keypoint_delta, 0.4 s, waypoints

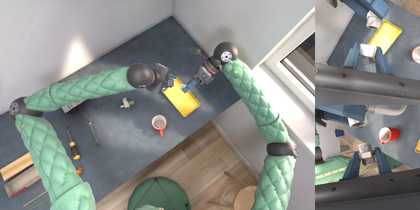R 121 778 316, -65 64 -41, 30 71 64, 32. L 56 774 348, 59 77 25, -40 54 -74, 32. Base. Camera 1125, 0 96 30, 100 0 0

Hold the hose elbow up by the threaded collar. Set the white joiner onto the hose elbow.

R481499510508522520489476480 L501500500511483524486517477 B500500500
